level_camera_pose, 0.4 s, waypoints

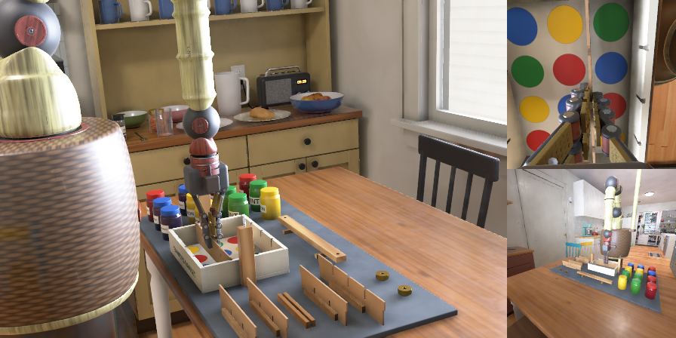R -133 532 1347, 0 100 0, -93 0 -38, 2. Camera 608, -2 26 96, 100 7 0
R467633587500600500407500462002

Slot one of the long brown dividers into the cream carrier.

R467635587500600500408500462000
